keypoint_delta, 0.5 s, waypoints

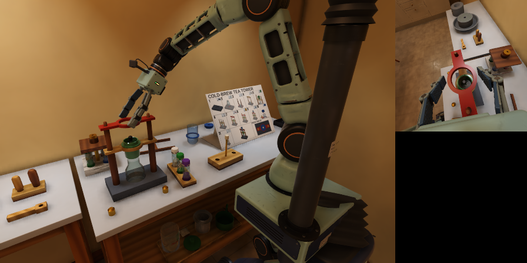R -243 259 712, -54 76 -36, -55 0 83, 92. Base. Camera 1278, 0 40 92, 100 1 0

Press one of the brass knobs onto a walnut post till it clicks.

R519486513498499501500499502 B500500500
